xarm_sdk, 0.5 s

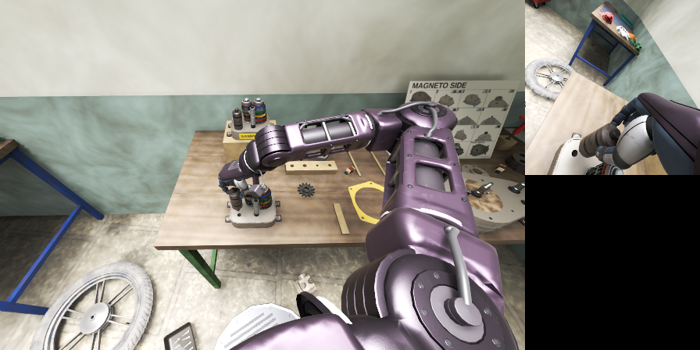R 411 -114 154, 0 0 -100, 74 68 0, 16, tips 13 20 104, 13 59 105, 5 37 53, -9 36 47, -18 35 42. Base. Head -29 49. Camera 120 -40 558, 58 -31 -75, -48 -88 0
arm.set_servo_cartesian([411.3, -113.7, 154.0, -179.8, 0.0, 132.5])
arm.set_gripper_position(165)
arm.move_thumb(13.1, 19.9, 104.4)
arm.move_index(13.0, 58.8, 105.5)
arm.move_middle(5.3, 37.4, 52.6)
arm.move_ring(-8.6, 35.7, 46.7)
arm.move_little(-18.3, 34.8, 42.5)
base.move(0.0, 0.0, 0.0)
head.move(-28.5, 48.7)

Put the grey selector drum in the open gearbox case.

arm.set_servo_cartesian([411.1, -114.0, 135.8, -179.9, 0.1, 132.5])
arm.set_gripper_position(8)
arm.move_thumb(14.0, 35.2, 100.4)
arm.move_index(14.9, 43.0, 101.3)
arm.move_middle(5.3, 36.9, 53.3)
arm.move_ring(-9.0, 35.1, 47.3)
arm.move_little(-18.0, 34.8, 42.5)
base.move(0.0, -0.1, 0.0)
